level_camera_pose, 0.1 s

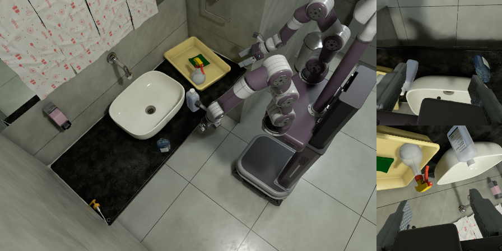R 235 1143 1069, -81 58 1, -15 -19 -97, 87. L 34 1127 643, -14 96 25, -78 5 -62, 94. Camera 1442, -5 87 49, 100 6 0
R559786517419558501485481403087 L508782411486596525422505438094

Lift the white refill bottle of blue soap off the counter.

R553781519424565508461465415083 L508782409483598514408489462094
